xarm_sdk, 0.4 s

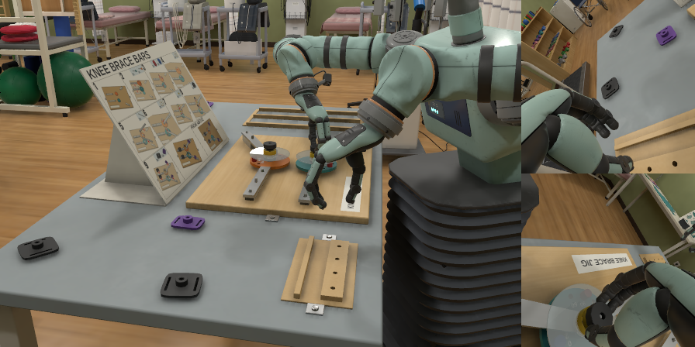R 426 -24 70, 0 -1 -100, -10 100 0, 23, tips 13 22 104, 20 57 105, 5 58 105. L 520 360 124, 0 0 -100, -100 0 0, 31, tips 13 -18 104, 20 -61 105, 5 -62 105. Base. Camera 759 996 432, -18 -91 -37, -98 20 -1
right.set_servo_cartesian([426.3, -23.6, 69.7, -179.7, -0.1, -174.3])
right.set_gripper_position(238)
right.move_thumb(12.7, 22.1, 104.1)
right.move_index(20.2, 56.9, 104.8)
right.move_middle(5.4, 57.5, 105.1)
left.set_servo_cartesian([520.3, 360.2, 124.1, 179.8, 0.0, -89.9])
left.set_gripper_position(328)
left.move_thumb(12.5, -17.5, 104.2)
left.move_index(19.9, -60.8, 105.1)
left.move_middle(5.0, -61.7, 105.1)
base.move(0.0, 0.0, 0.0)

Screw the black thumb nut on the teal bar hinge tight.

right.set_servo_cartesian([425.5, -22.9, 70.4, -179.7, 0.2, -218.5])
right.set_gripper_position(80)
right.move_thumb(13.6, 35.7, 100.8)
right.move_index(19.3, 50.7, 103.8)
right.move_middle(5.0, 49.6, 103.3)
left.set_servo_cartesian([520.6, 360.6, 123.8, 179.7, 0.1, -89.9])
left.set_gripper_position(325)
left.move_thumb(12.5, -18.0, 104.3)
left.move_index(19.9, -60.2, 105.5)
left.move_middle(5.0, -61.4, 104.8)
base.move(0.0, -0.1, 0.0)
